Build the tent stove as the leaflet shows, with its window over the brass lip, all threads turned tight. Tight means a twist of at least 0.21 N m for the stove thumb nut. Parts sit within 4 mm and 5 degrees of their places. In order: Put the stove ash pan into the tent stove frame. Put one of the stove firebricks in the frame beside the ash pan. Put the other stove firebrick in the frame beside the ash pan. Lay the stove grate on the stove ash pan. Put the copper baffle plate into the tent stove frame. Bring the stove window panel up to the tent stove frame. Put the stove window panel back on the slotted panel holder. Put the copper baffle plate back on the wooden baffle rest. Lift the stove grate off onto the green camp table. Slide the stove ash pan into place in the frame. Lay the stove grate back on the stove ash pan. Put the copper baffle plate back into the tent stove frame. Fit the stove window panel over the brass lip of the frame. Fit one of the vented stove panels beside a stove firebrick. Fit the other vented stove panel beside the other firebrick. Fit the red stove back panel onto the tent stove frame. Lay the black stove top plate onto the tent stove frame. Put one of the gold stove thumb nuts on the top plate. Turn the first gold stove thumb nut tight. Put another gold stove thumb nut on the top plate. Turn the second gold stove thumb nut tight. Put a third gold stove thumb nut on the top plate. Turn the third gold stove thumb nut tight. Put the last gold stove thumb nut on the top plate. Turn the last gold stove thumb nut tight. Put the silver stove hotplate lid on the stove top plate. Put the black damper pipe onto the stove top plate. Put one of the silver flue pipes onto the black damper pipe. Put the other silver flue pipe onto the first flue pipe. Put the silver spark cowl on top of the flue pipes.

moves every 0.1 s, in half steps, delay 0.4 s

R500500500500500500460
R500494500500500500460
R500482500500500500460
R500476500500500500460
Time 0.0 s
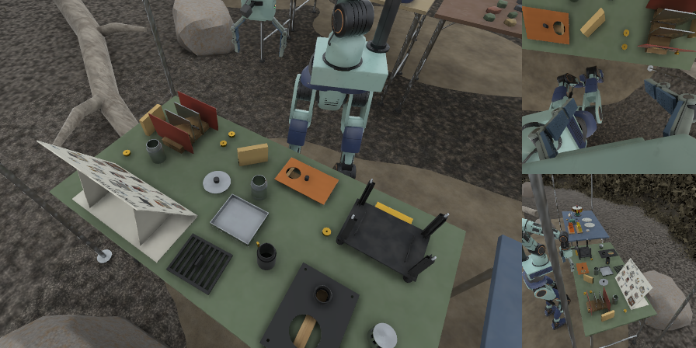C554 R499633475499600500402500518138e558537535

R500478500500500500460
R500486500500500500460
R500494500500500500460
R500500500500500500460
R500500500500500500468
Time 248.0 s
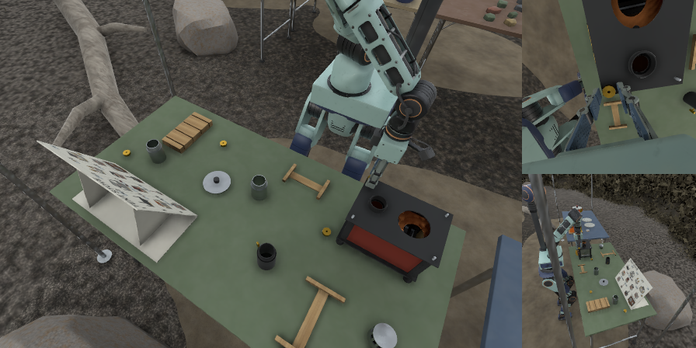C554 R585671370499600501462500407037e532548417

R499500502500414500500
R500502500500434500500
R500500500500462500500
hold
R500500500
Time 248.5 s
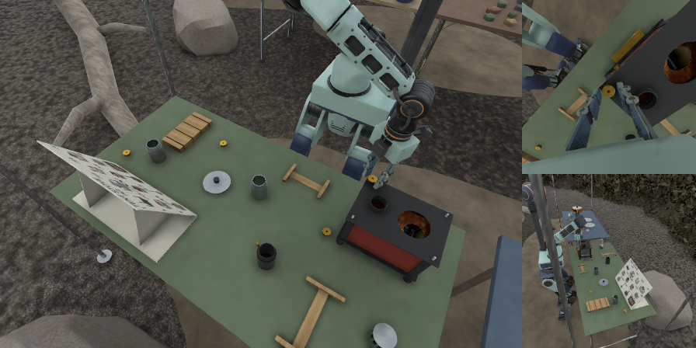C554 R584671370499600500555501416037e521559414

R500500500500500500500
hold
R500500500
R500500500500500500477
hold
hold
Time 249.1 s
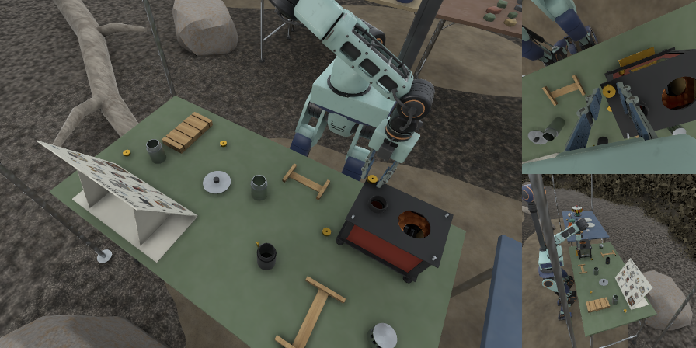C554 R584671370499600500578501438037e519563413

hold
hold
hold
R500500500500504500500
R500500500500524500500
R500502500500548500500
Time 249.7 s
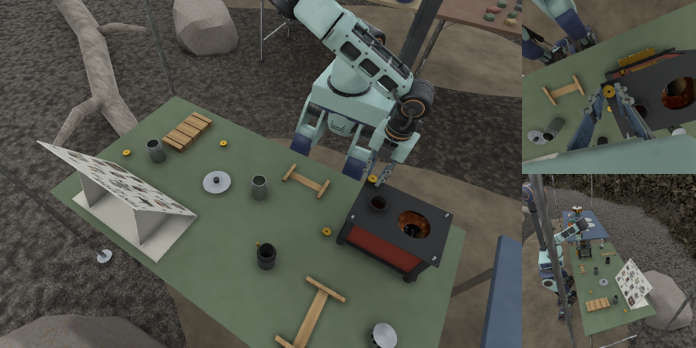C554 R584671370499600500578501438025e518563413

R500502500500574500500e521474504
R500502500500594500500
R500502500499602502500e537462508
R500502500501604503500
R500502500501602503500
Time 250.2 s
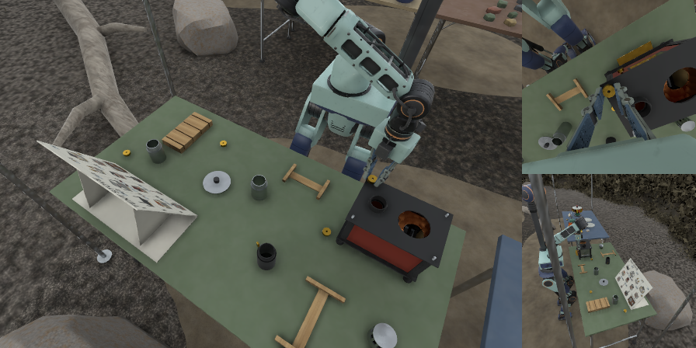C554 R584671370499600500566501425025e520560414

R500502500499602502500
R500502500499604502500e545466508
R500502500499604502500
R500502500499606502500
R500502500501604503500
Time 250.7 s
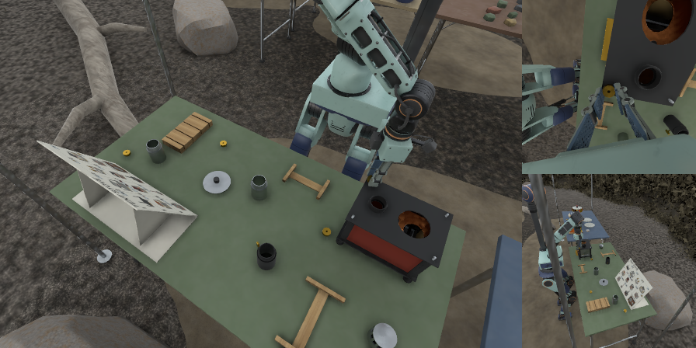C554 R584671370499600500479500402025e530550416

R500502500501602503500e546476503
R500502500499602502500
R500502500499604502500
R500502500499606502500
R500502500501604503500e539486502
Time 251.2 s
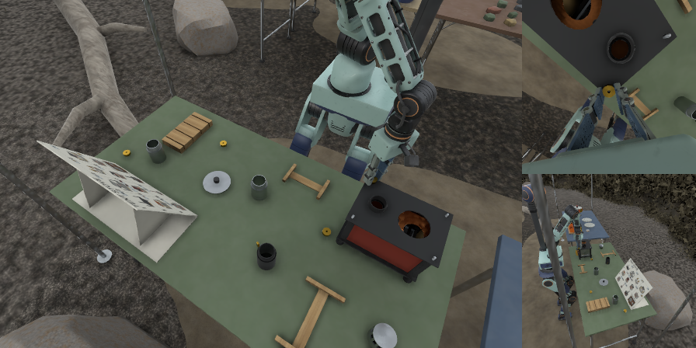C554 R584671370499600500407500462025e543541419

R500502500501604503500
R500502500501602503500
R500504500501602503500
R500504500500602504500e530494500
R500504500501604503500
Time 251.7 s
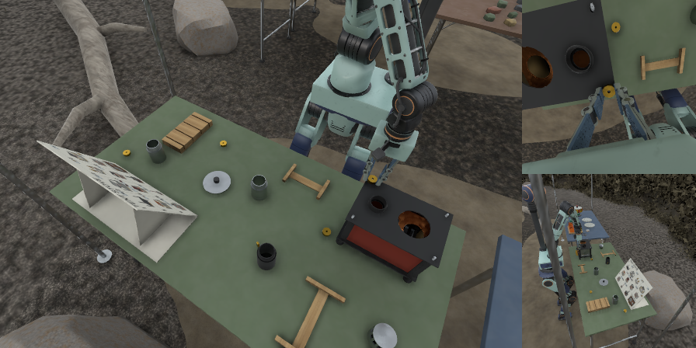C554 R584670370500600500417500555025e554536421

R497504501501604503500
R497504501501600503500
R499504502501586503500
R499502502501568503500
R499502502499538502500
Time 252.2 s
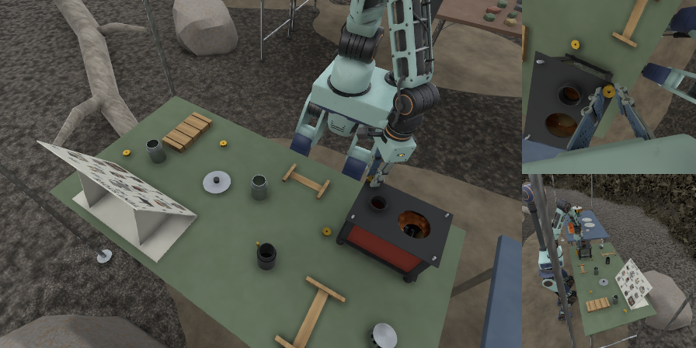C554 R585670370499600500498500600025e563533422

hold
hold
R499502502502496501512
R499502502502488501500
R500502500500474500500
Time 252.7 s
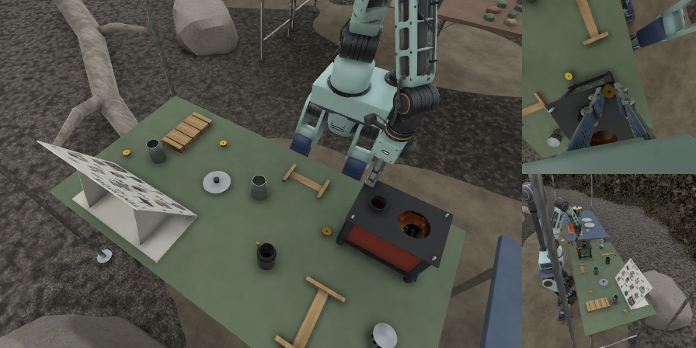C554 R585670370499600500563500578025e569532423

R500500500500456500500e483502498
R500500500500430500500
R498500499501408498500
R500500500501398498500
R501500498501398498500
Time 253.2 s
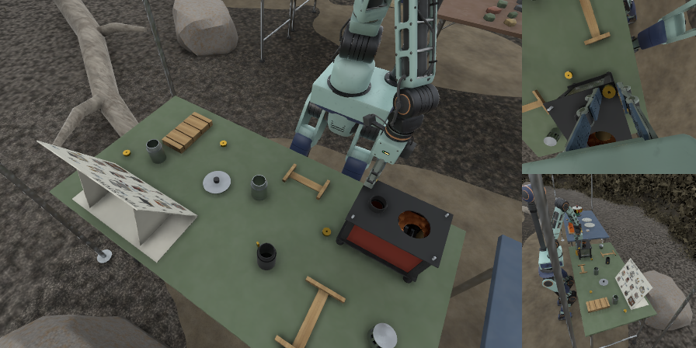C554 R584671370499600500556500583037e568532422

R502500501501396498500e466508496
R500500500501396498500
R498500499499398497500
R501500498499398497500
R502500501501398498500e460516495
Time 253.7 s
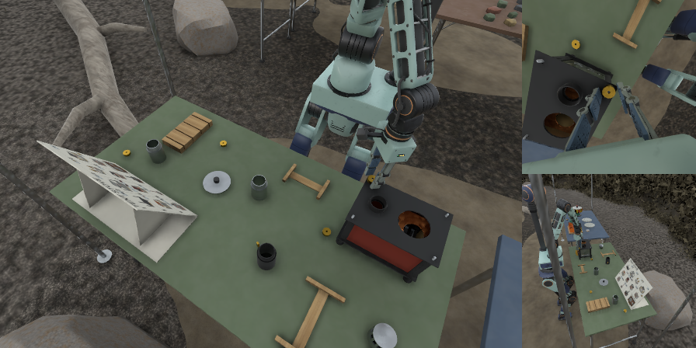C554 R584671370499600501477499597037e562534421

R500500500500396500500
R498500499500396500500
R499500502501396498500e451524490
R500500500501398498500
R500500500501396498500
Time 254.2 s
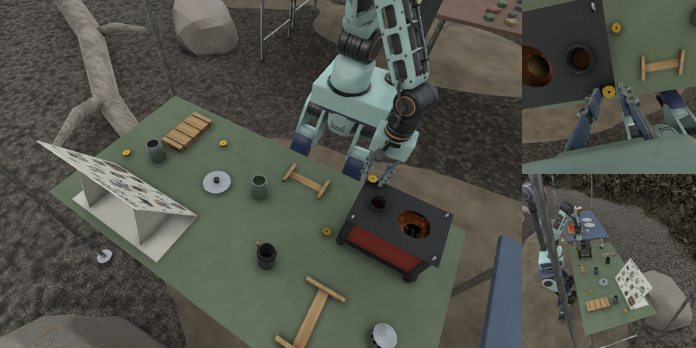C554 R584671370499600500407499537037e552537420

R502500501500396500500e449532489
R500500500500396500500
R498500499501396498500
R500500500501398498500
R500500500500416500500e463534492
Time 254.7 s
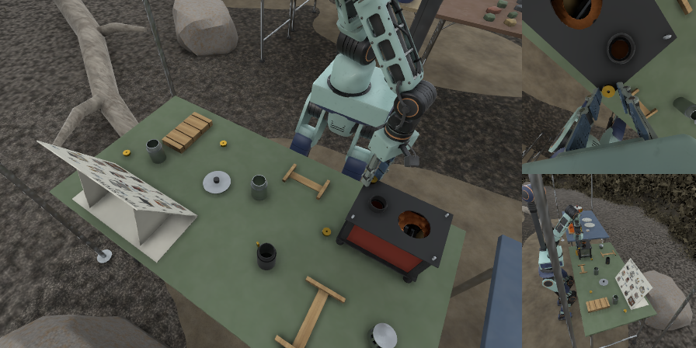C554 R584671370499600500417499444037e540542418

R500500500500434500500
R500500500500462500500
hold
hold
hold
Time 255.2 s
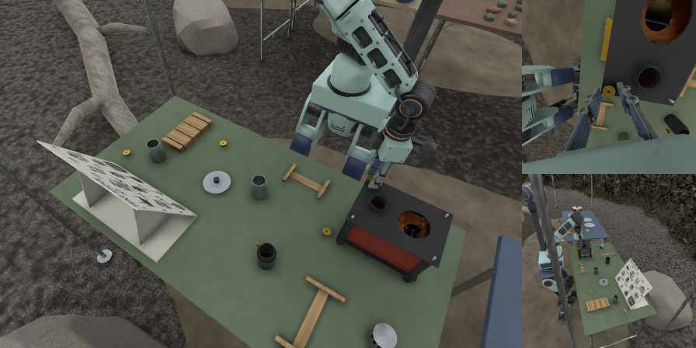C554 R584671370499600500494500400037e528552416

R500500500500500500477
hold
hold
hold
R500500500500506500500
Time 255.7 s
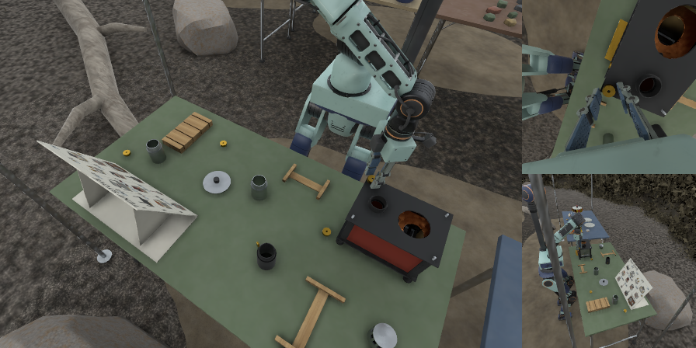C554 R584671370499600500511500401037e526554415

R500500500500524500500
R500502500500548500500
R500502500500574500500
R500502500500594500500e537468506
R500502500499600502500
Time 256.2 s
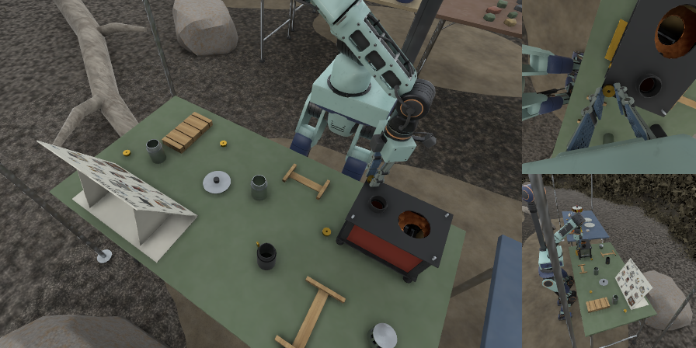C554 R584671370499600500510500400025e526554415

R500502500501602503500
R500502500501604503500e548472507
R500502500499604502500
R500502500499604502500
R500502500499602502500e545476505
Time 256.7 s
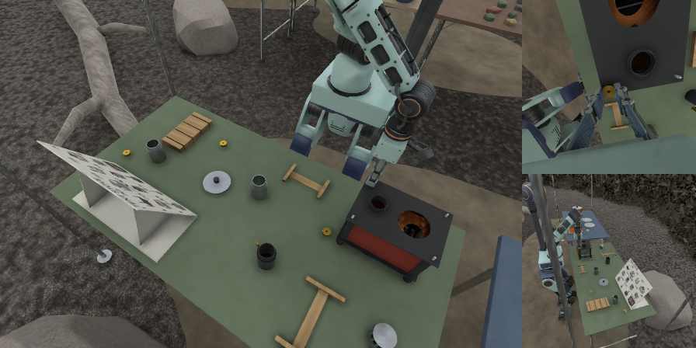C554 R584671370499600500443500418025e535546417

R500502500499602502500
R500502500501602503500
R500502500501602503500
R500502500501604503500e538488504
R500502500500604504500
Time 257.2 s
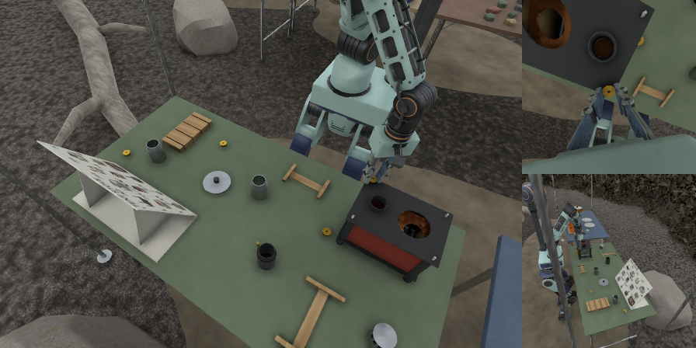C554 R584671370500600500400500500025e547539420

R500502500500600504500
R498502499499586502500
R498502499500568500500
R500502500500542500500
hold
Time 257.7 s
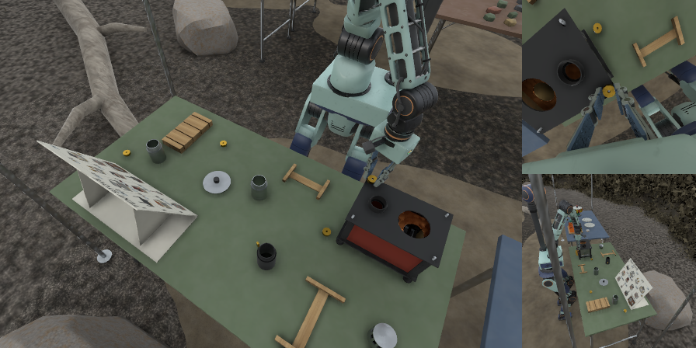C554 R585671370499600501443499582025e558535421

hold
hold
R500502500500528500500e499500497
R500502500500554500500
R500502500502564501500
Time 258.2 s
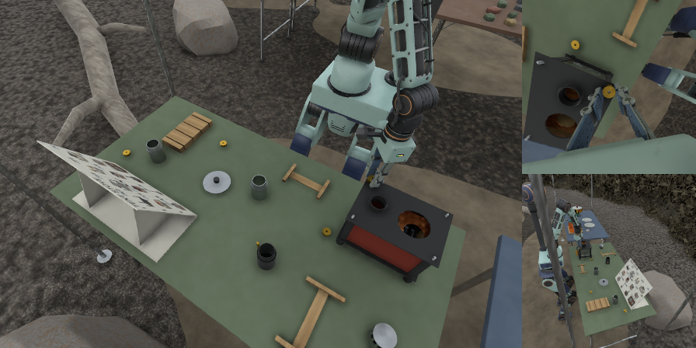C554 R584671370499600500489500599027e563533422

R500500500501562503500
R500500500499538502500
hold
hold
R500500500500502500522
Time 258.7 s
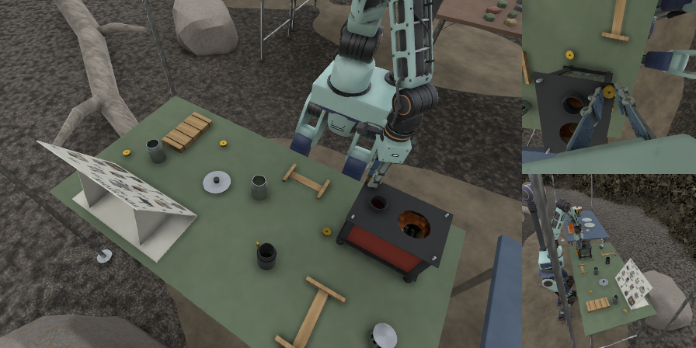C554 R584671370499600501521500598026e565533421

hold
hold
hold
hold
hold
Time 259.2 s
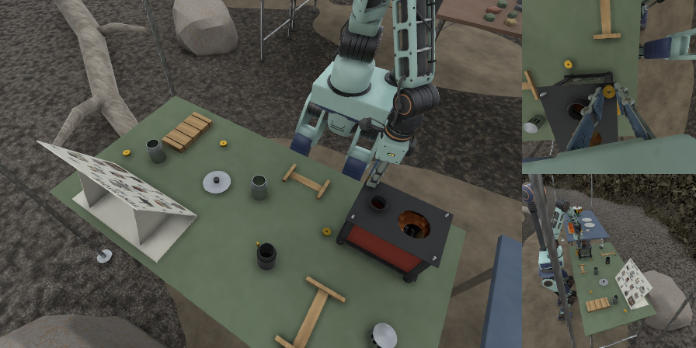C554 R584671370499600500536500593026e566532422

R500498500
R500482500
R496466498
R483452489499500497500
R466450475497500492500
R438472454494498481500
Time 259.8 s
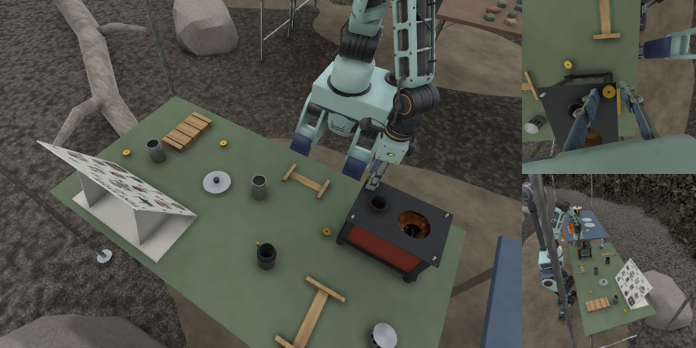C554 R584671370499600500537500593048e566532422

R415500438491496470500e414522487
R400516428488496467500e382540475
R400522428485498468500
R418548441489498474500
R439578457490498484500
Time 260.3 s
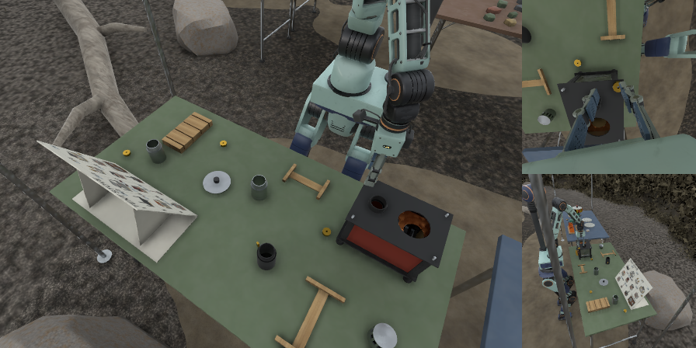C554 R577660365506600498536500593048e564530429

R468602474495500493500
R490612493
R502602501
R504584502
R502560501
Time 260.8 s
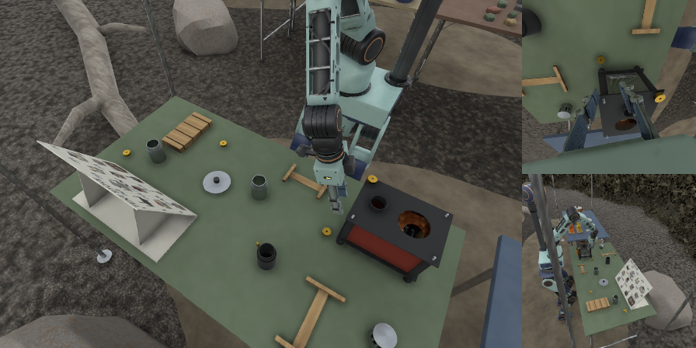C554 R554671348532594490533499594048e533546420

R502538501
R501520503
hold
hold
hold
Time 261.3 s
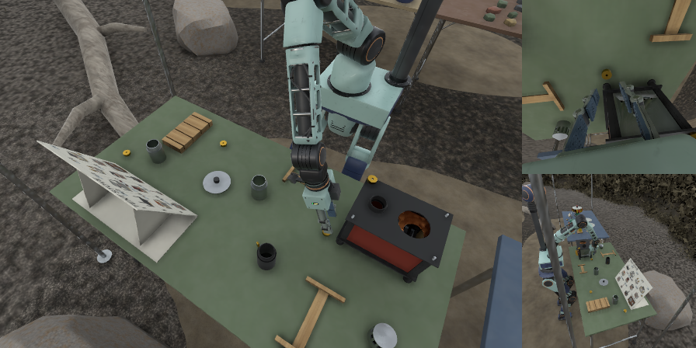C554 R552696347532594489534500594048e525560408

hold
R500500500500492500500e492506503
R500502500500486500500
R501512498500486500500
R501524498498488499500
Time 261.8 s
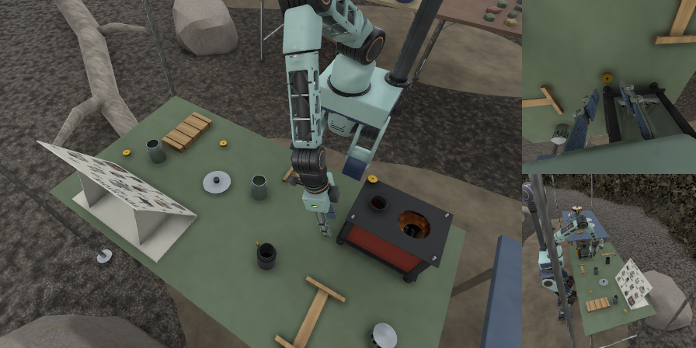C554 R552698348532594489534500594048e525562407

R501540498498492499500
R500550500
R500544500
R498530499
R499516502
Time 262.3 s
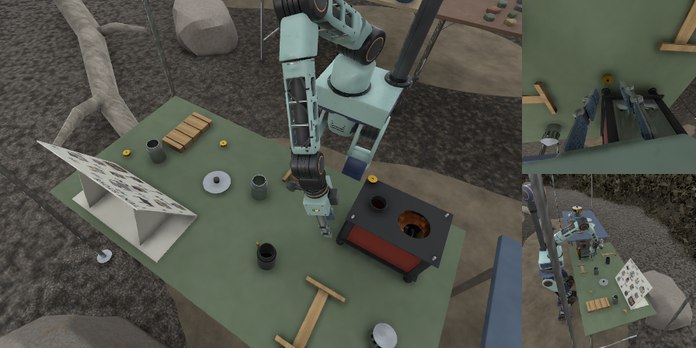C554 R552702347533594492524500597048e522565406

hold
hold
hold
R501500498500500500466
hold
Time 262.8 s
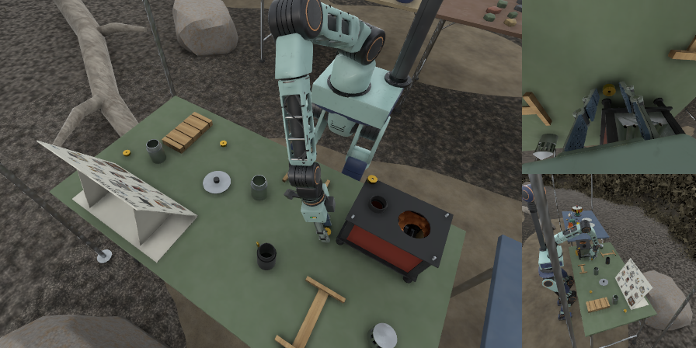C554 R552711347533594492523500597048e520572402

hold
hold
hold
hold
R500490500
R500472500
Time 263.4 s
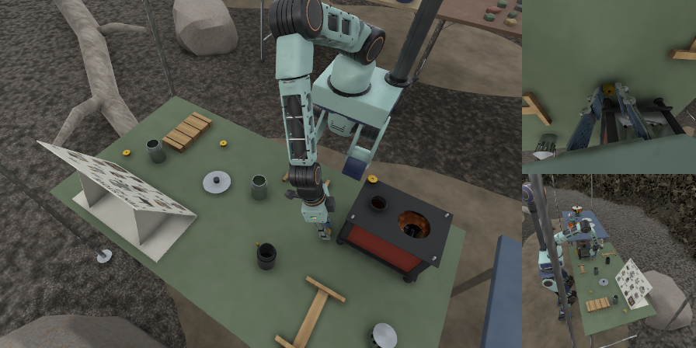C554 R552711347533594492523500597025e520572401

R500452500
R499432502
R499418502e515446537
R500412500e517448541
R500412500e520450540
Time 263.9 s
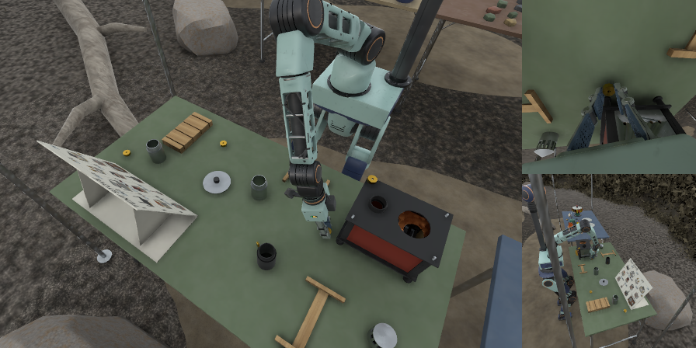C554 R552707347533594492523501597025e522568404

R500412500e523452539
R500412500e525454538
R504412497e529458535
R511424492499492502500e527466526
R520440488495480504500
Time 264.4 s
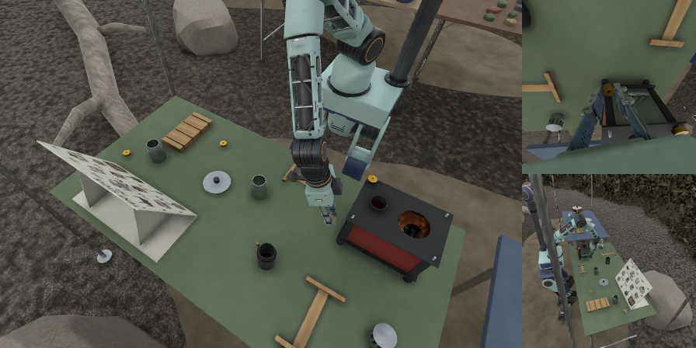C554 R552687347533594491523501597025e526556412

R533460481491466509500
R542476477485450515500
R545486474482440518500
R549488471482432518500
R546490472484430519500
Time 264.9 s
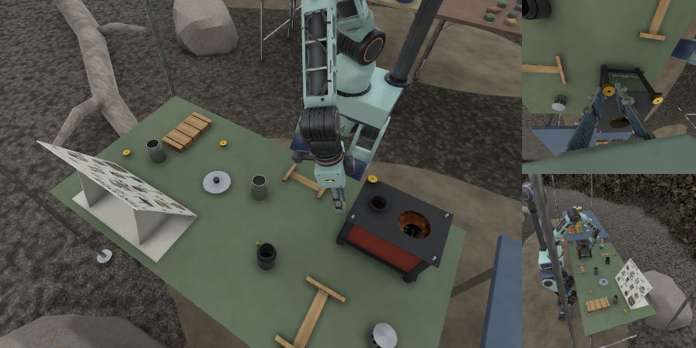C554 R555665346532594492516503599025e533545421

R545490474485430519500e517506475
R544490476488430519500e514508473
R540492476491430518500e517508473
R540492476491430518500e517510471
R539492477493428519500e518512469
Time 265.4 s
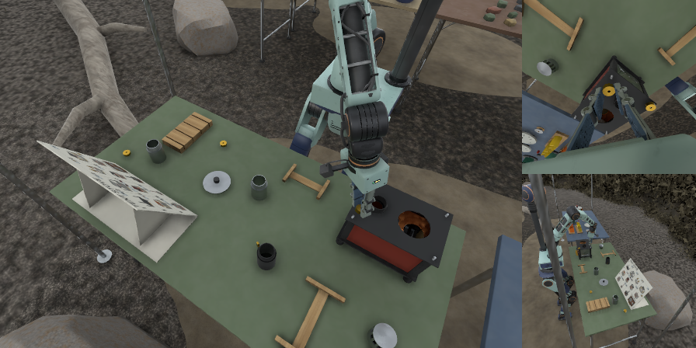C554 R567660339521598493460515590025e540544416

R538490479495428518500e518514466
R539492477497428519500e518518465
R539492477500430518500
R539490477502428517500
R537490476504428518500
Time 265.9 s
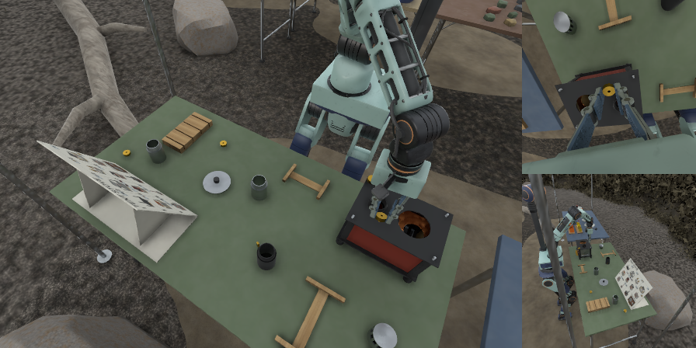C554 R578658332507600494411509544025e545546408

R539492477504426518500
R539492477507428517500
R539490477510428516500
R540492476511430517500e533534459
R543490473511428517500e538538457
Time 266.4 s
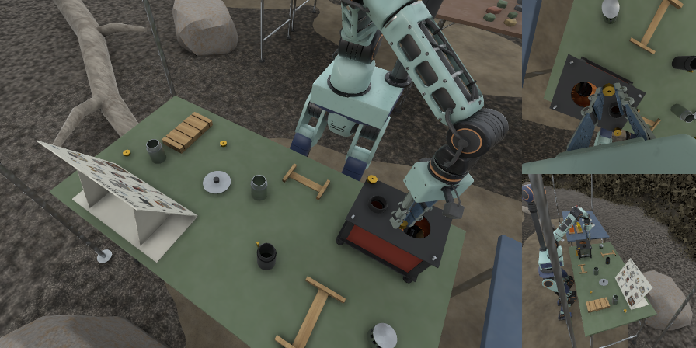C554 R589655326493600496403493477025e551552398

R546490472514428516500
R548490473517430515500
R548490473519432516500
R546492472518438514500
R539500477514450512500
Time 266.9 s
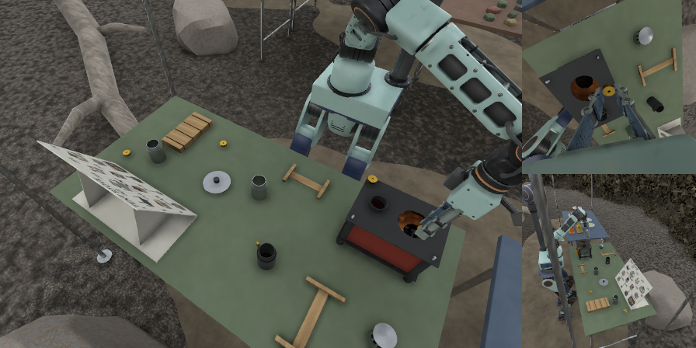C554 R600653320480598496441485421025e560560388

R533508481513460509500
R524518485508474506500
R514526491504488502500
R505522496
R501510498
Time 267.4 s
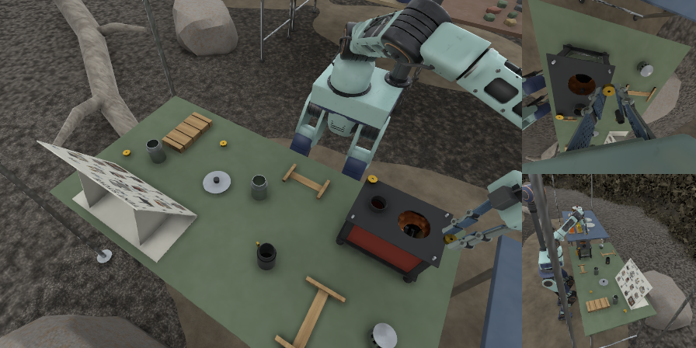C554 R612651313468595497496496400025e576570379

hold
hold
hold
hold
hold
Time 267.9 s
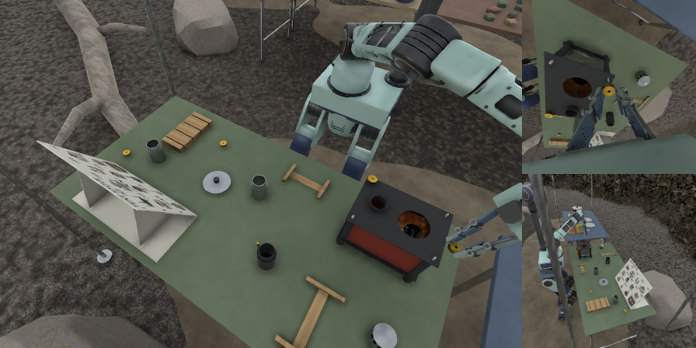C554 R616655311466594497508500400025e581575376

hold
R496510500
R488520501499500502500e489508494
R482528500
R481528497
R485524499
R489518499
R494516499499500502500
